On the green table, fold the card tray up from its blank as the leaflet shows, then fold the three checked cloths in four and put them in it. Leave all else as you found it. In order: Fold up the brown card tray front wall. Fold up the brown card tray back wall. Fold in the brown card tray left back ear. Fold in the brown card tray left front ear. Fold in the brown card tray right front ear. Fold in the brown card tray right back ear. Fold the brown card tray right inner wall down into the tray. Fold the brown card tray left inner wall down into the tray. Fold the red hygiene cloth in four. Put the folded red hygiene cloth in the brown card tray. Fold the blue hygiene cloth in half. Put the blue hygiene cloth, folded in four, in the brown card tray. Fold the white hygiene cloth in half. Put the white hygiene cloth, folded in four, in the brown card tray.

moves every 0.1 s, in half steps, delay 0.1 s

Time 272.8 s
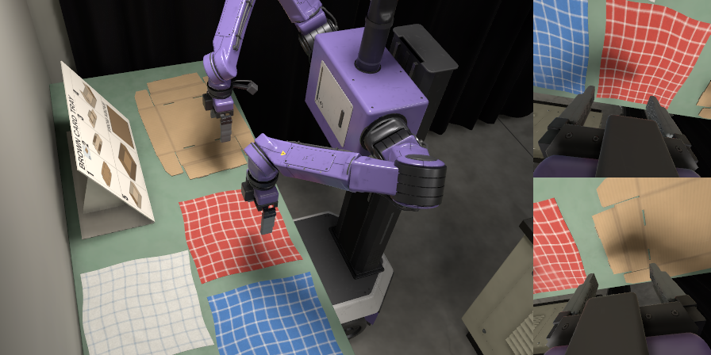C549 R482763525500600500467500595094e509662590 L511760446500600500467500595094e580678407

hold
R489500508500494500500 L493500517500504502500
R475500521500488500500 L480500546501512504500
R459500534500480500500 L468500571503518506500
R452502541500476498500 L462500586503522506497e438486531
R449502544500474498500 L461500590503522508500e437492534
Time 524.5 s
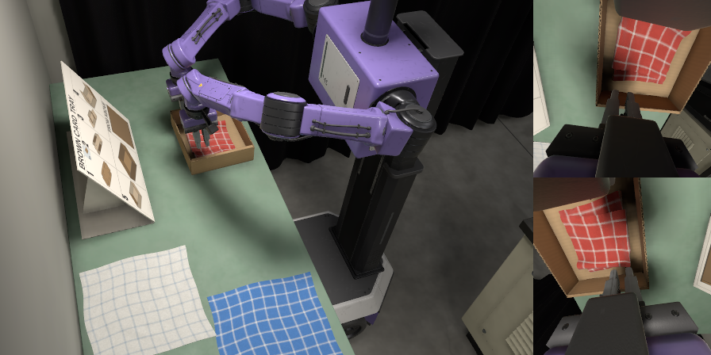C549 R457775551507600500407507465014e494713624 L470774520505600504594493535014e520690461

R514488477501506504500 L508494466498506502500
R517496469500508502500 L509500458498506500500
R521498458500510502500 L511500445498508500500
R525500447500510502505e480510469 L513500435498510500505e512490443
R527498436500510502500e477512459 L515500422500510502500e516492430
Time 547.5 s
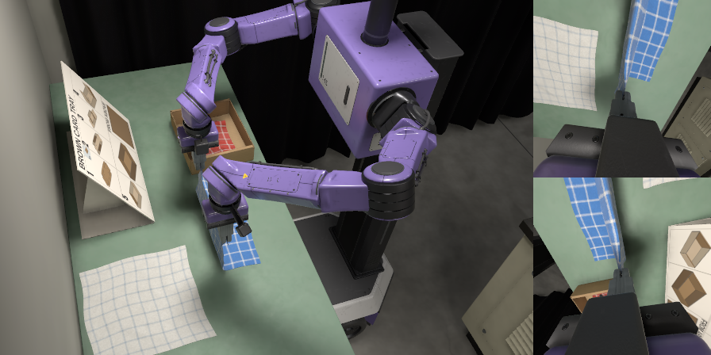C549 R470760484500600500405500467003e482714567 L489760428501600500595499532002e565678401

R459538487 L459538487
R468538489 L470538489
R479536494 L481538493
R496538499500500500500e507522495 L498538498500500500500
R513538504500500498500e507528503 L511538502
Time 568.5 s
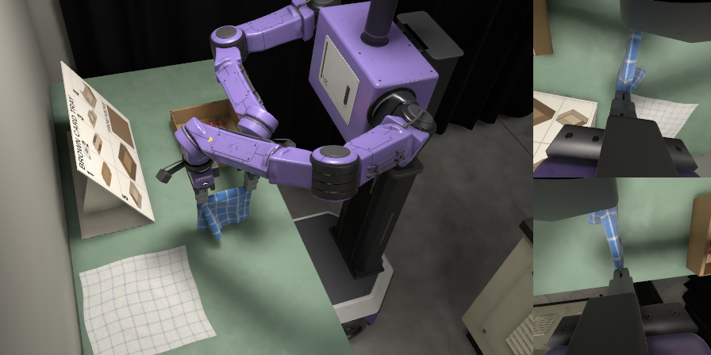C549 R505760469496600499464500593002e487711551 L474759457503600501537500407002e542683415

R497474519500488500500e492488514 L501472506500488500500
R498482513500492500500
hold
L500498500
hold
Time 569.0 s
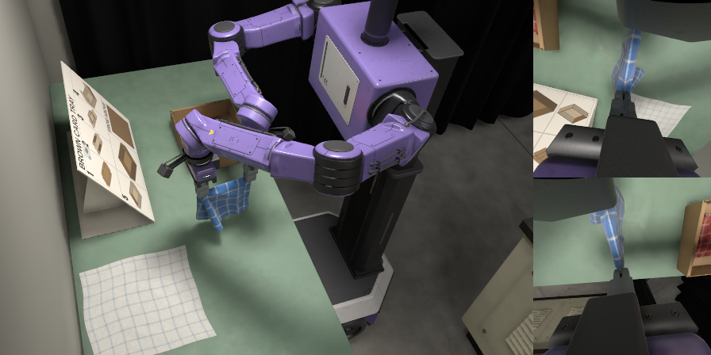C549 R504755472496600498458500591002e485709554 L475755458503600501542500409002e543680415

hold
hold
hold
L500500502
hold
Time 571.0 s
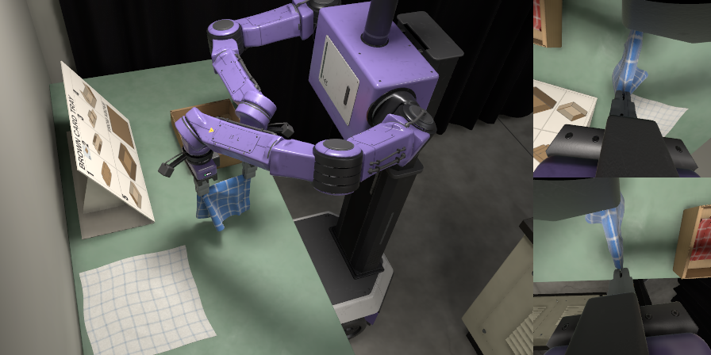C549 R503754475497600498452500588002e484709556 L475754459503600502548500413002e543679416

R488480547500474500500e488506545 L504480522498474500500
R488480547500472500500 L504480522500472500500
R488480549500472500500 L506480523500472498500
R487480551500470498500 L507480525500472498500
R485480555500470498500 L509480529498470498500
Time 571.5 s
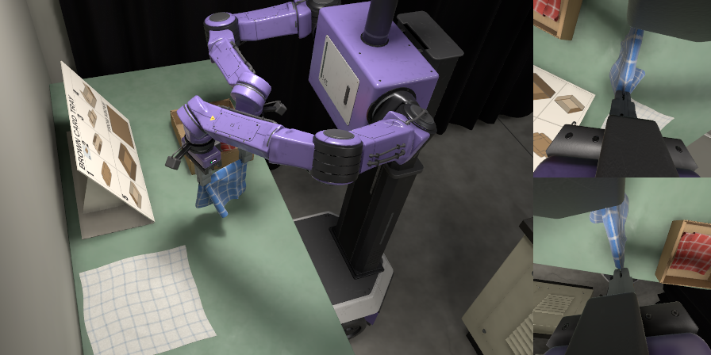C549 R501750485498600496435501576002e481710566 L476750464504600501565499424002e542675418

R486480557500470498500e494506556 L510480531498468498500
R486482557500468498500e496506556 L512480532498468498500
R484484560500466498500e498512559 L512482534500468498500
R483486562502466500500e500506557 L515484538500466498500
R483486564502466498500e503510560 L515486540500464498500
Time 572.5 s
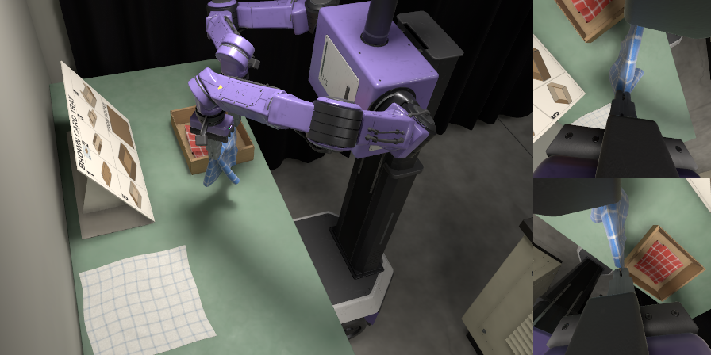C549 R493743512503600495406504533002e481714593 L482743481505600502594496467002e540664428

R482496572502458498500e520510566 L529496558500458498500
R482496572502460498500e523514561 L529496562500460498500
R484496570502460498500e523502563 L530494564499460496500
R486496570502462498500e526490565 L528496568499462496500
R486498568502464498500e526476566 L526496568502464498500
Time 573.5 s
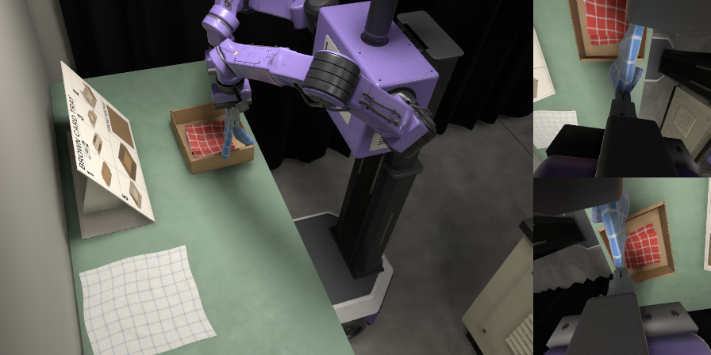C549 R486742542509600498403508479002e492712621 L493742510507600505597492521002e539653448

R487502565502482498500 L508504570502482498500
R488506567502486498500 L505508572502486498500
R488512569501486496500e548482552 L503512573502486498500e479516552
R489516563502488498500 L502516567502488498500e480520546
R491518554502490498500 L500518557502490498500e483520540
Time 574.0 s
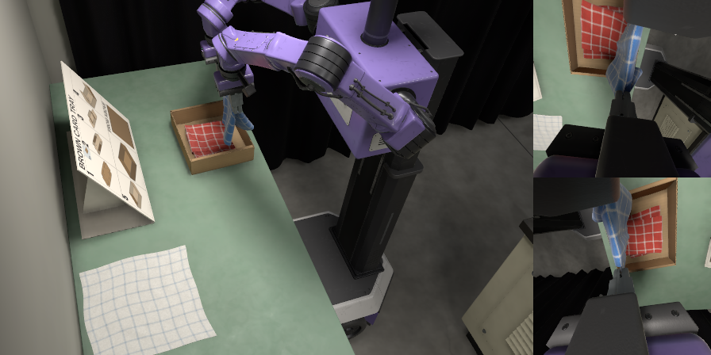C549 R483744556511599500406510467002e501709633 L494744525509599506594490533002e536654460

R496520537502494498500 L503520540502494498500e487516531
R500522524502496498500 L504524524502496498500e489514520
R502530512502498498500 L506530511502498498500e490514512
R503538506502500498500 L505538505502500498500
R504548501502500498500 L504546501502500498500
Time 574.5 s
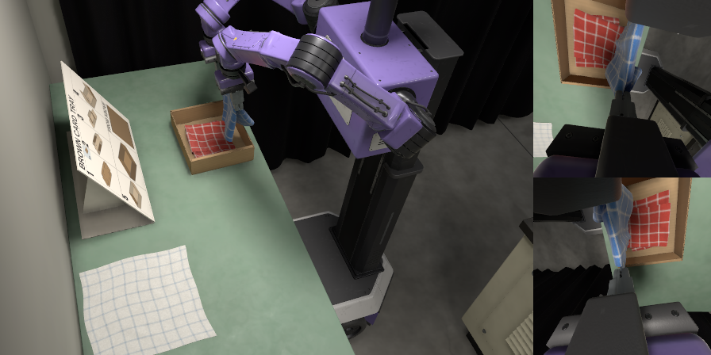C549 R482749563513599501408512463002e507707639 L494749533511599508592487537002e533658467

R504550501502500498500 L504550501502500498500
R504536501 L502538500
R502518502
hold
hold
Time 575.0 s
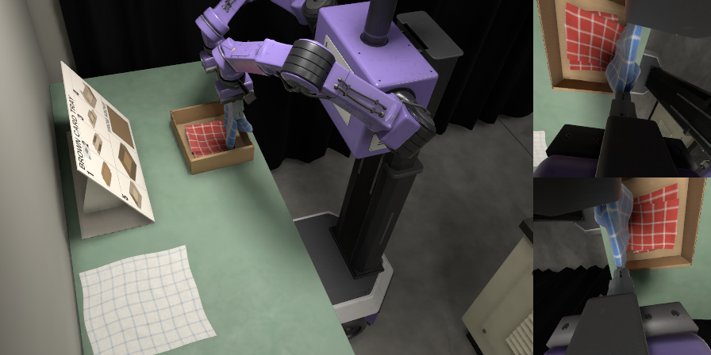C549 R483757564514599502408514464002e508709639 L495757533512599508592486536002e530662468

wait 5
L502500498
hold
hold
hold
R502508500500500498500 L504506501502500498500
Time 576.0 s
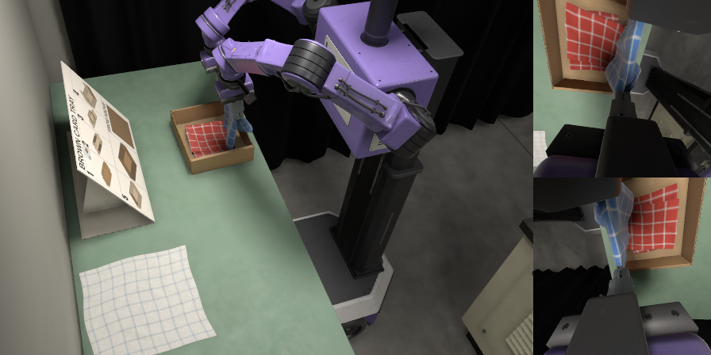C549 R483757564514599502408514464002e508709639 L495757533512599508592486536002e530662468

R506516501501500496500 L509514503501500496500
R506522501503500493500 L509520503501500494500
R506522501503500491500 L506522501503500491500
R502522502505500491500 L502522500504500489500
R500522500504500489500 L500522498504500489500
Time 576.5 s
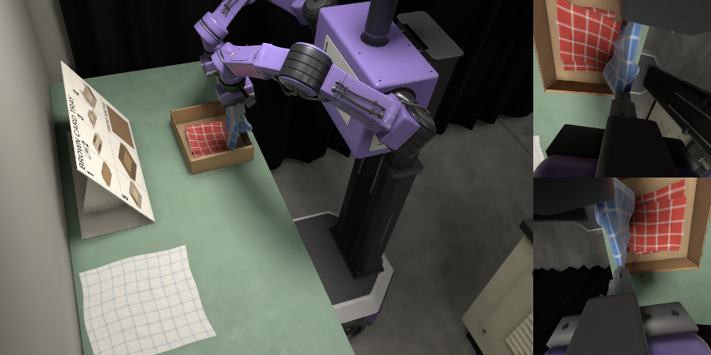C549 R484760564518598503408518464002e508710639 L496760533516598510592482536002e529664468

R493520497506500489500 L493522495504500487500
R487520494506500487500 L487520494506500487500
R480516491504500489500 L480518491506500487500
R476514490502500489500 L476514490504500489500
R472510489503500493500 L472512489
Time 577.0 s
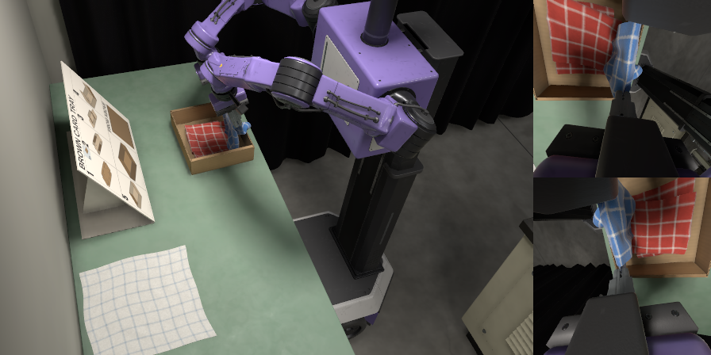C549 R482765563527596507410527465002e504713635 L494764532525596514589472535002e525671466

R470510489501500496500 L470510489501500496500
R467510488502500498500 L467510488
R467512488 L467512486
R467514488e483520475 L467514488
R467518488 L469518487
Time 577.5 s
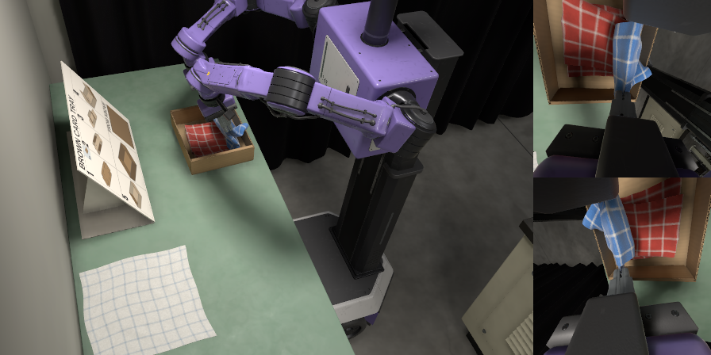C549 R475767560530595508411531465002e499715630 L487767529528595514589469535002e523677466

R469522487 L469522487
R469524487 L471524487
R470526489 L471526487500500500500
R472526489 L472526489
R472526491 L472526489
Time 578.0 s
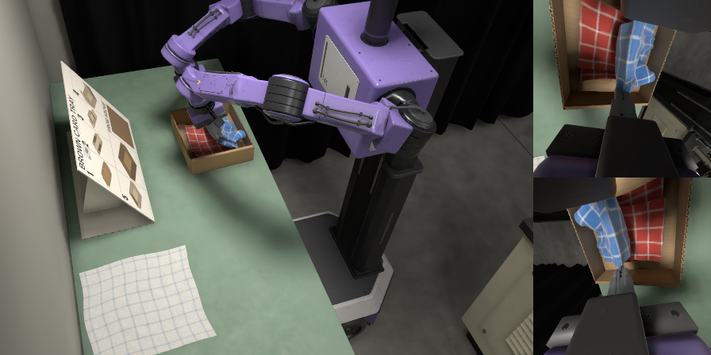C549 R468772557530595508411531465002e496719625 L480772527528595514588469535002e521683467

R474526490499500504500 L474526490499500504500
R476526490497500507500 L476528490497500507500
R478526492497500509500 L478526490497500509500
R478524492497500509500 L478526492497500509500
R481524493497500509500e503520493 L481524493497500509500
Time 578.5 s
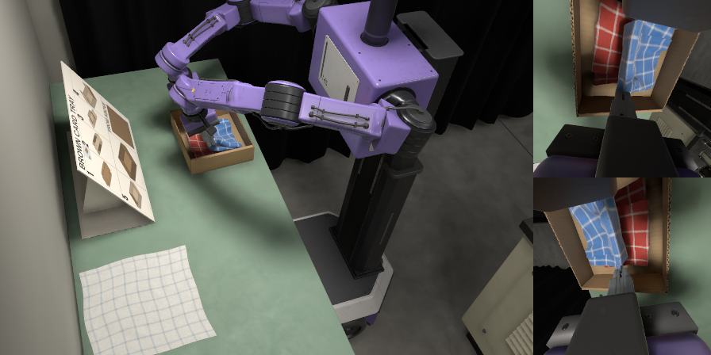C549 R463778555527596507410528465002e495723621 L475778524525596513589472535002e520689469

R483524493497500509500 L483524493495500509500e498518500
R483524495495500509500 L483524493495500509500e497522496
R484522493496500511500 L484522493495500509500e499518494
R487520494496500511500 L485520495496500511500e499512496
R487520494496500513500 L487520496496500511500
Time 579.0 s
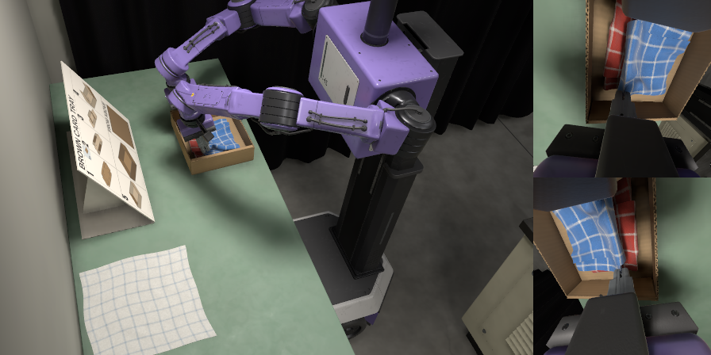C549 R459783554521598504409521465002e496726620 L471783523519598510591479535002e519693470

R489518494496500511500 L487520496496500513500
R489520496496500513500 L489520496496500513500
R491518495496500511500 L491518495496500513500
R493512497495500509500 L493512497e501502496
hold
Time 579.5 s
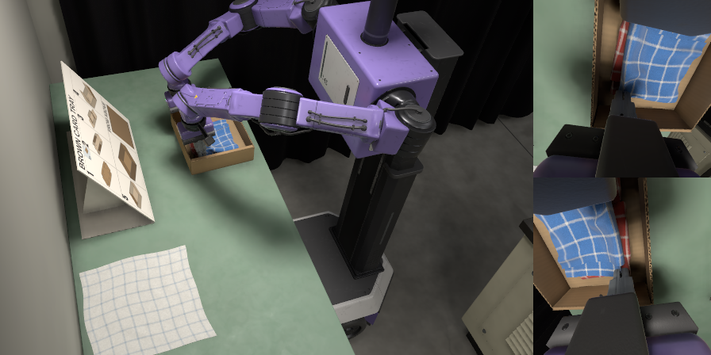C549 R456787553512599501407512464002e497728621 L468787522510599508593488536002e519693470

hold
hold
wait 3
L502500502
hold
hold
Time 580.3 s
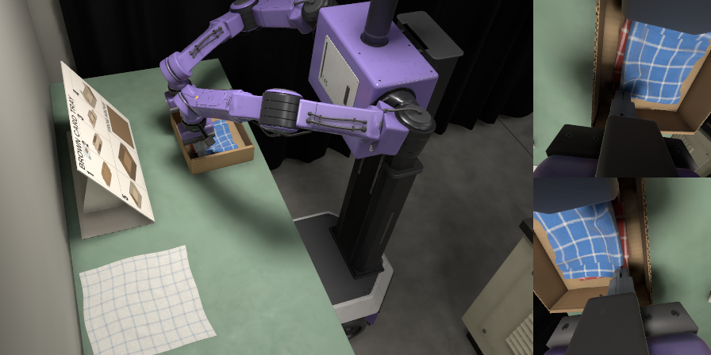C549 R456788553511599500407510464002e498729621 L468788522509599507593489536002e519694469

hold
R500500500500500500514 L500500500500500500514
hold
R498500498 L498500498
hold
hold
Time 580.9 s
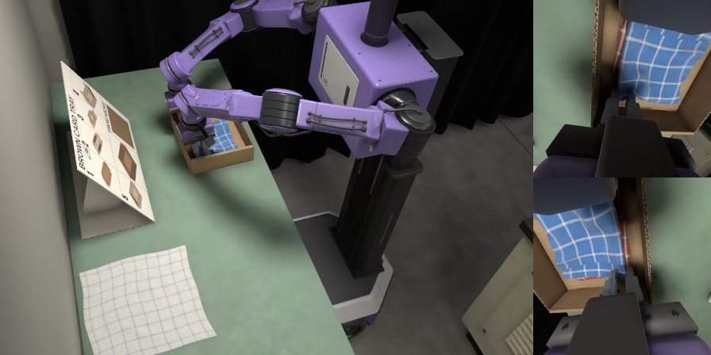C549 R456788553511599500407510464016e498729621 L468788522509599507593489536016e519694469

hold
R502498500 L500498500
R500488500 L500488500
R500476500 L500476500
R502460502 L502460500
R506454501e499488506 L506452501
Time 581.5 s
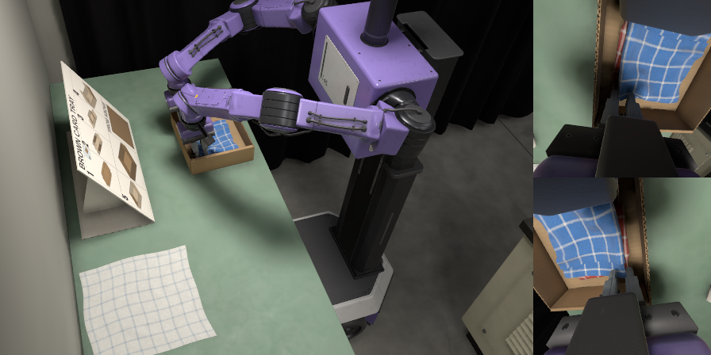C549 R456786552511599500407510464016e497728621 L468786522509599507593489536016e519693469

R507464503e499490504 L506464501
L504480501
hold
hold
hold
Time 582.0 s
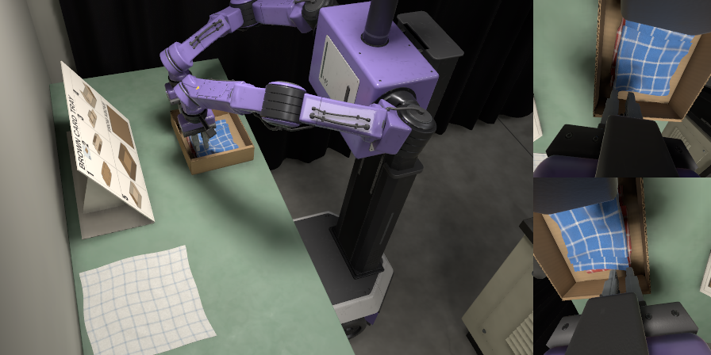C549 R456780553511599500407510464016e497726622 L469780522509599507593489536016e520688468

R505480495500500502500 L507476493496500503500
R510462490501502506500 L514456485495502507500
R512454486501502508500 L516450477494504509500
R513460481501502508503 L515464471495504507503
R510474476501504506500 L511480461497504505500
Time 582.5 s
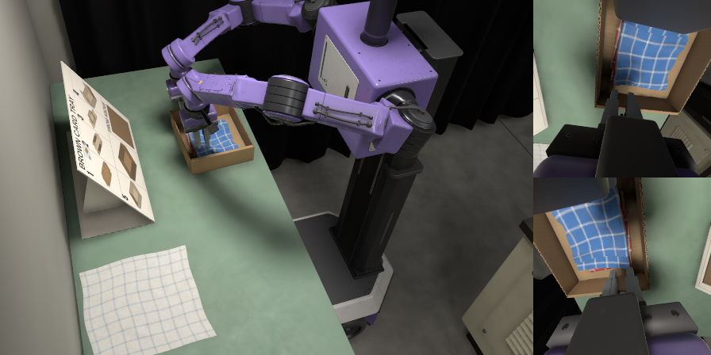C549 R457775552508600500407508465016e497724623 L470774520506600505593493535016e521682466

R509488468499504504500e491506483 L508494452496504503506e507480460
R509498458500506502500 L507500438498506500500
R509500448500506502504 L507502424498506500509
R509500435501506504500 L506502408498506502500
R509500425501506504504e474514446 L506504395498504502503
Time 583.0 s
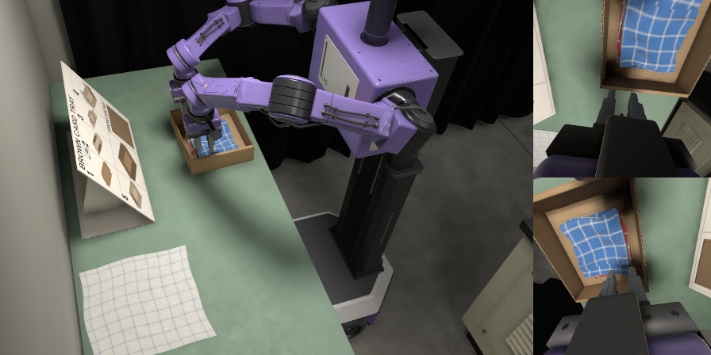C549 R460772544505600500405505468023e494724619 L472772509503600503595496532025e523676457

R507500415499508504500e472516434 L504506384498506502500
R506502408500508502503e470514424 L502506374496506503504
R505502400501508504500e471512418 L501508366496506503500
R506502395501508504503e472506412 L500508364496506503500
R504500396499508504500e478506410 L499508366498506500500
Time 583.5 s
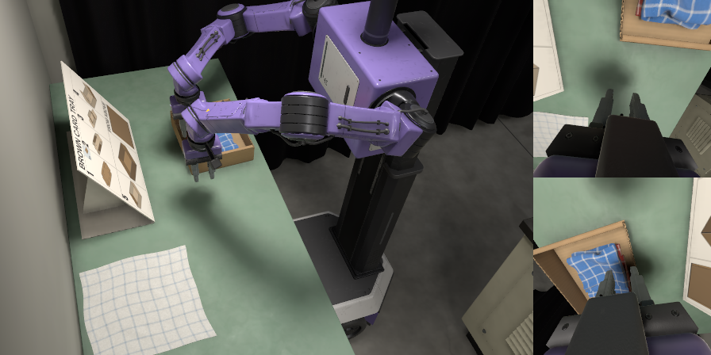C549 R461772526503600501404503473030e488727604 L473773484501600501596499528032e529673441

R505502400499508504500e484506411 L497508370498506500500
R502504406499508504500e489504415 L495512379498506500500
R501508413498510502500e494502418 L494514383498506500503
R498512419498510500500e498502421 L493516390498506500500
R499516423498508500500e503504424 L491518394500506500500
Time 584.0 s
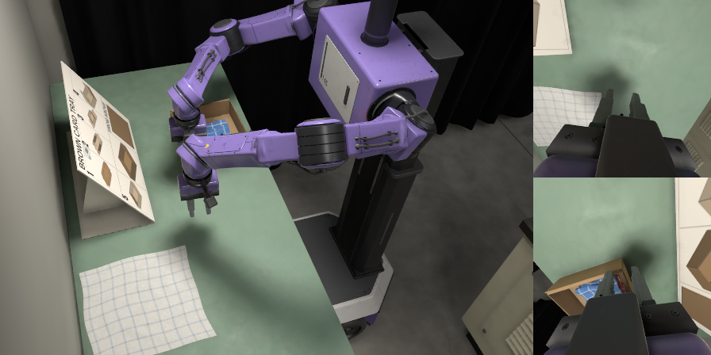C549 R462773505500600501402501480033e484728584 L472775456500600500597500523035e536675425

R497522427500508500500e507506428 L491518402
R496524432500506502500e510506431 L490518406500504500500
R495524438498506502500e511504435 L491518414498504500500
R494524442498506500500e514504441 L490518421498504500500
R495524448498506500500e515502445 L489518427498504500500
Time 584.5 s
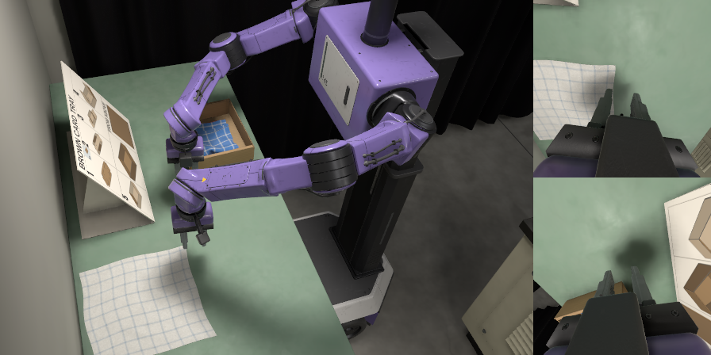C549 R461777489500600501401501485033e486728568 L470779435500600500598500520035e540682417

R493524450498506500500e517502446 L490516431500504500500
R494522452498506500500 L490516435
R495520458 L490516441500502500500
R495514472 L493510461
R498508486500502502500 L497504480
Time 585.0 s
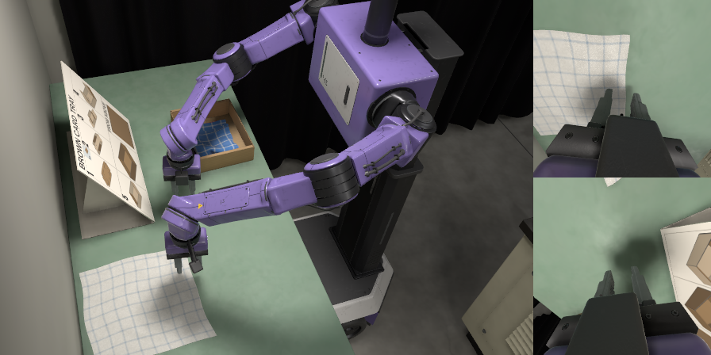C549 R460782478501600500401501490033e489728556 L468783420500600500599500517035e541688414

hold
hold
hold
hold
hold
hold
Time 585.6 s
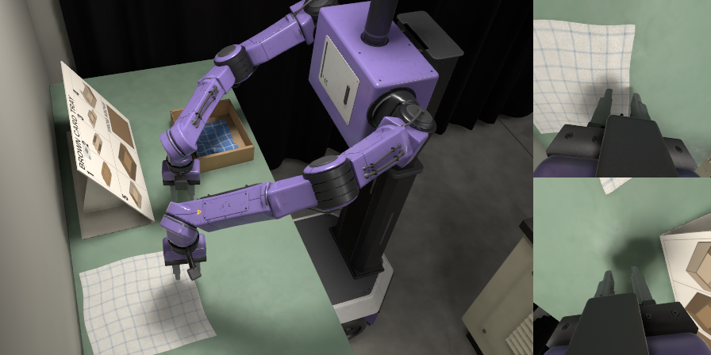C549 R460783476500600501400500491033e490728554 L468784417500600500599500517035e541688414

L498500502
hold
hold
hold
B501500501
B506500510
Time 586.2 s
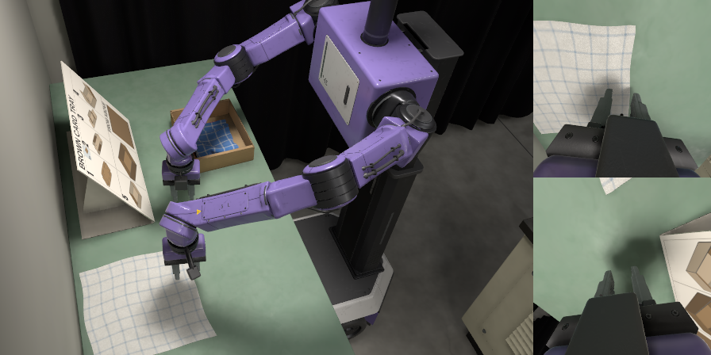C549 R460783476500600501400500491033e490728554 L468784417500600500599500517035e541689414

B514500527
L499502496 B523501546
R497502494 L499504492 B530502558
R499502492 L501504492 B532502560
R501500496500498500500 B528501553
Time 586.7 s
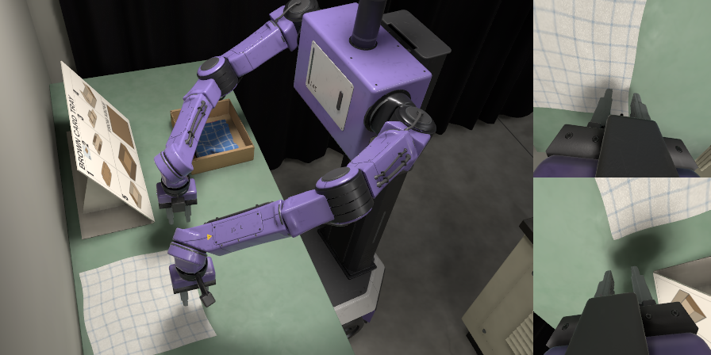C549 R459783454500600501403500477033e480728539 L475784397500600500595500531035e547689406

B521501540
B512500523
R501496508 L501494506
L497496507
hold
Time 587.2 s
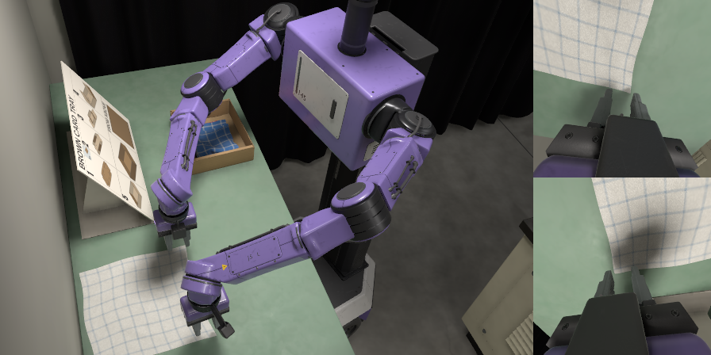C549 R460783438500600501406500466033e471727521 L482784383500600500592500540035e554689398

R498500500500502500500
hold
hold
hold
R500500502 L500500502
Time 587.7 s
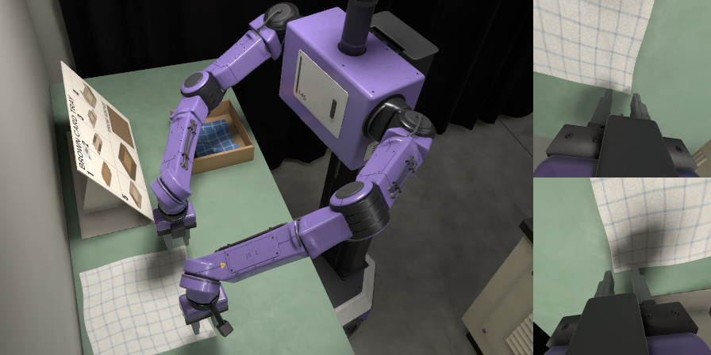C549 R460783439500600501406500467033e471727522 L481784384500600500592500540035e553689398

R500512502 L500512500
R498526502 L498524498
R498540502 L498538498
R498546502 L498544498500502502500
R498544500 L498544500
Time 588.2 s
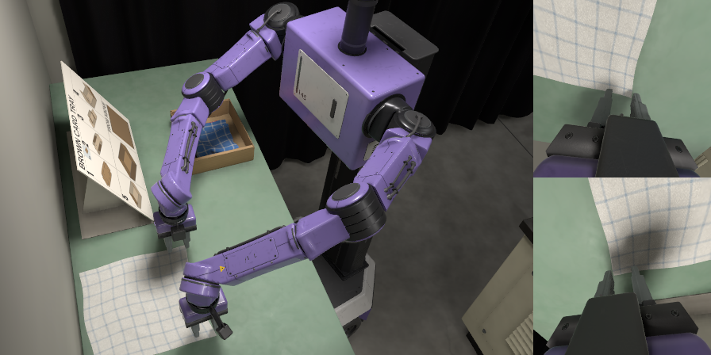C549 R460788439500600501406500467033e471728522 L481788384500600500592500540035e552691398

R500538500e512516500 L500536500
R500524500 L500524500
R502512500
hold
L500500500500500500497
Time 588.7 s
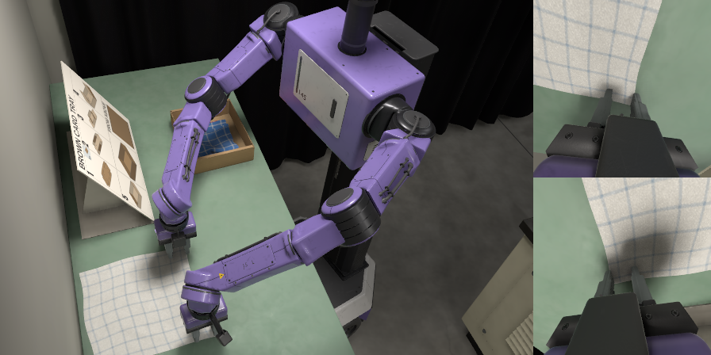C549 R460794439500600501406500467033e473731521 L481794384500600500592500539035e551695399

L500500500500500500496
hold
L500500500500500500503
hold
hold
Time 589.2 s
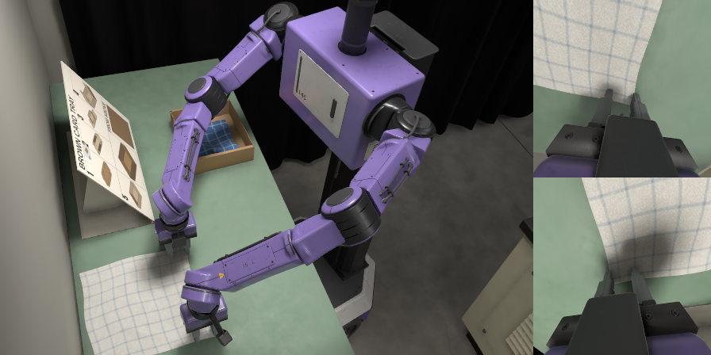C549 R460794439500600500406500467033e473731521 L481794384500600500592500539034e551695399

hold
R500502500 L500504500
R500504500500500500492 L500506500500500500490
R500506500 L500508500500500500490
R500508500
L500508500500500500504
hold
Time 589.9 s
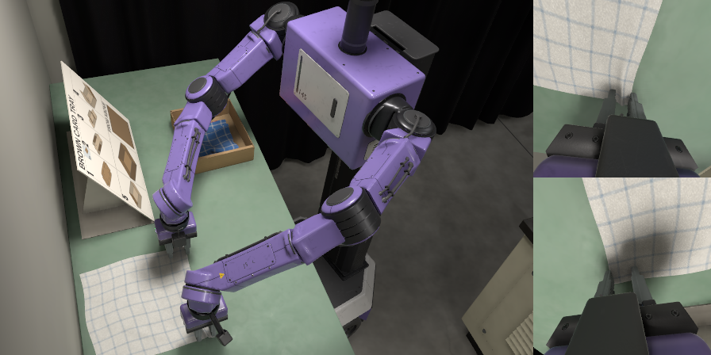C549 R460794439500600500406500467033e473731521 L481794384499600500592501539024e550695399

hold
hold
R498508500500500500503
R498508500500500500495 L502508500500500498490
R498508500500500500490 L502508500500500498490
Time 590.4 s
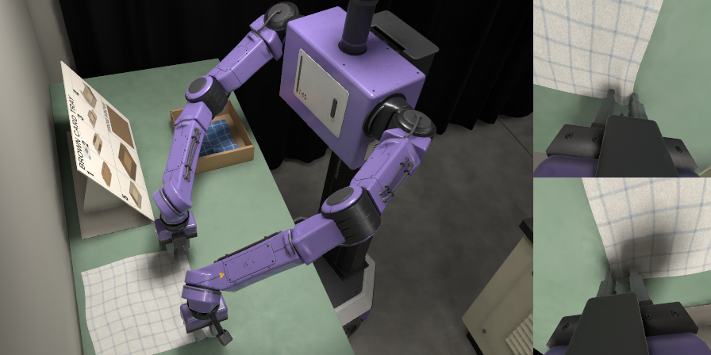C549 R460794439500600500406500467024e473731521 L481794384499600500592501539028e550695399

hold
R498508500500500500504 L500510498500500500504
R498508500500500500497 L500508498500500500497
hold
hold
